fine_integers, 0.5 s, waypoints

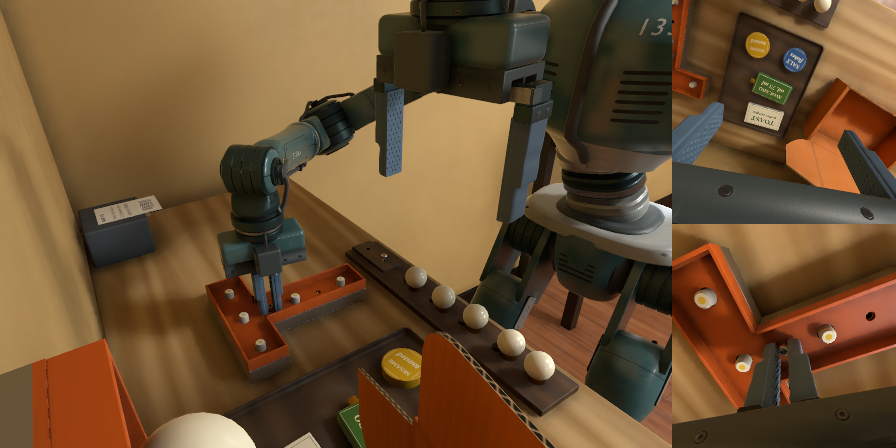R 541 -209 40, 0 0 -100, -95 31 0, 10. L 509 62 307, 0 0 -100, 0 100 0, 110. Base. Camera 784 272 452, -54 -70 -48, -78 63 -4
54111,-20861,3956,-18508,25371,-38,952,50945,6237,30720,16,-31416,10,11000,0,0,0

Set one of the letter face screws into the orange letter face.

54005,-21033,3854,-14449,27887,-18,4,50933,6221,30732,16,-31418,7,11000,-31,-5,1
